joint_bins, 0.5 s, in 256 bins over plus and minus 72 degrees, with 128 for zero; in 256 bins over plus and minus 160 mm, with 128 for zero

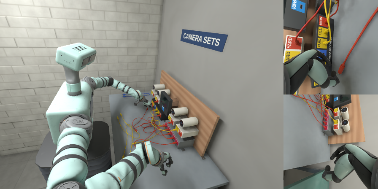R joints 78 108 -88 135 59 -42 33, 421 -360 193, 32 -37 -87, 76 65 0, 11, tips 14 22 91, 15 56 92, 5 36 62. L joints 45 67 -58 92 46 -48 30, 565 369 31, 25 42 -87, -86 51 0, 12, tips 14 -22 91, 14 -57 92, 5 -37 62. Torso joints 297. Base. Camera 181 -668 779, 25 84 -48, 96 -26 5

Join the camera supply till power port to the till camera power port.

128 128 128 128 128 128 128 35 128 128 128 128 128 128 128 128 128 124 124 128 123 122 134 127 30 128 126 128 128 130 128 128 128 128 128 128 128 128
